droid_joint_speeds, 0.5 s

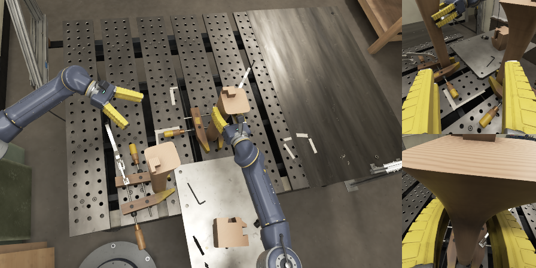R joints 82 38 -92 72 -55 9 -41, 880 -171 301, 74 62 -26, 63 -78 -5, 61. L joints 67 37 -60 70 -68 78 -91, 714 131 302, 3 -95 -30, -100 -5 7, 105. Camera 343 -154 1198, 41 3 -91, 37 -92 14

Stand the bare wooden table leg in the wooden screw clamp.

[-0.12, -0.02, 0.11, -0.05, -0.01, 0.02, -0.10, 0.65, 0.00, 0.00, 0.00, 0.00, 0.00, 0.00, 0.00, 0.05]
